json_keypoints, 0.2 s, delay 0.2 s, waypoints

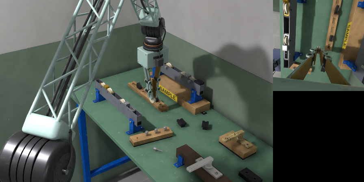R 837 337 120, 3 1 -100, 97 -23 2, 12. Base. Camera -284 -630 991, 62 60 -50, 69 -72 0
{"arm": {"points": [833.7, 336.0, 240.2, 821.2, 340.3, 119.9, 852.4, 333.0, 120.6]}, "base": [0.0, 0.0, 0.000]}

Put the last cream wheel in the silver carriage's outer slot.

{"arm": {"points": [745.2, 337.6, 281.3, 733.7, 340.5, 161.1, 760.3, 334.3, 161.5]}, "base": [-0.1, 0.1, 0.000]}
